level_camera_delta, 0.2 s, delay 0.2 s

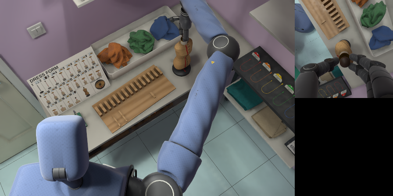R 139 1318 1060, 0 100 0, -3 0 100, 27, tips 0 -25 175, 15 25 178, -15 24 177. Base. Camera 1668, -5 89 45, 100 5 0

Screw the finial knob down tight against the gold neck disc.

R501499500500402499501t500501500i500501500m500500500 B500500500
